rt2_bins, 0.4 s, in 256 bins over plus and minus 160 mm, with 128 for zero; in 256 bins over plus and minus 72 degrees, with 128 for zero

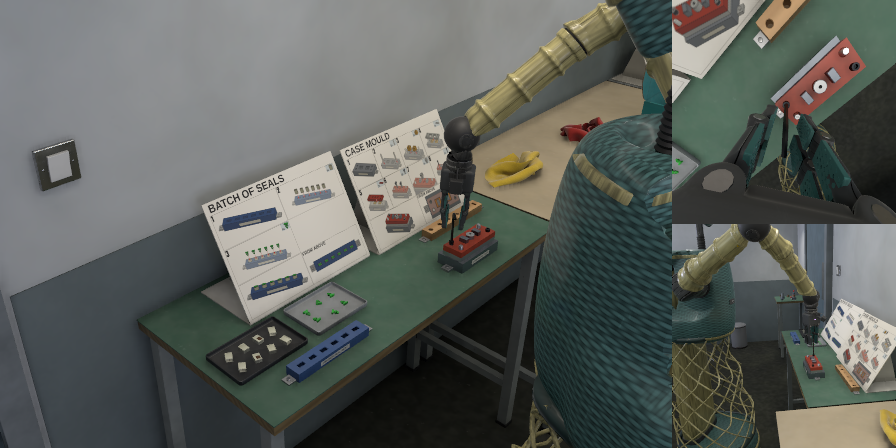R 661 -52 146, 0 0 -100, -63 -77 0, 29. Base. Camera -655 904 1058, 78 -37 -50, -43 -90 0

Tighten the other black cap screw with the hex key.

0 128 128 129 128 128 128 255 128 128 128
